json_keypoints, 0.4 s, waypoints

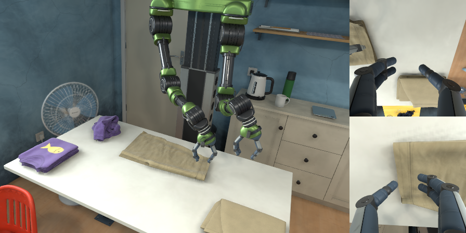R 476 266 72, 8 1 -100, 16 -99 0, 42, tips 0 -30 146, 12 29 147, -12 29 146. L 493 463 179, 1 0 -100, 10 100 0, 47, tips 0 32 146, 12 -32 147, -12 -32 147. Base. Camera 1528 537 798, -83 -35 -42, -42 90 7
{"right": {"points": [466.4, 264.8, 191.6, 471.2, 297.1, 72.0, 481.0, 235.8, 72.0], "thumb": [0.0, -30.3, 145.5], "index": [11.5, 28.7, 146.8], "middle": [-11.5, 29.1, 146.2]}, "left": {"points": [492.1, 463.0, 299.5, 496.1, 496.6, 179.5, 489.5, 429.6, 179.5], "thumb": [0.0, 32.4, 145.7], "index": [11.5, -31.8, 146.7], "middle": [-11.5, -32.2, 146.8]}, "base": [0.0, 0.0, 0.000]}

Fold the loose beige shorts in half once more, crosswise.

{"right": {"points": [470.6, 276.8, 186.3, 467.0, 307.6, 66.3, 473.9, 245.6, 66.3], "thumb": [0.0, -30.6, 145.6], "index": [11.5, 28.8, 147.1], "middle": [-11.5, 29.3, 146.7]}, "left": {"points": [495.9, 473.5, 301.7, 499.5, 507.4, 181.9, 493.1, 440.7, 181.6], "thumb": [0.0, 32.7, 145.7], "index": [11.5, -31.3, 146.5], "middle": [-11.5, -32.1, 146.9]}, "base": [0.0, -0.2, 0.000]}
